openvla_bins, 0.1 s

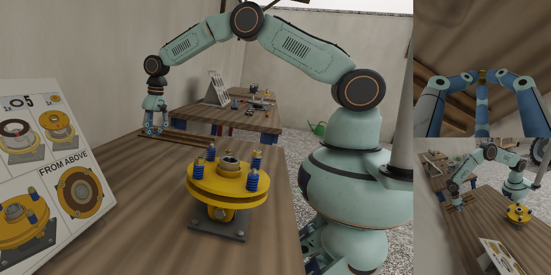R -207 -19 960, -11 95 28, -99 -11 -4, 12, tips 0 -14 146, 13 7 146, -11 7 146. Base. Camera 1145, 11 -95 -28

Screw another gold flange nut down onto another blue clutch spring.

132 125 119 133 106 127 0 128 128 128 128 128 128 128 128 128 128 128 128
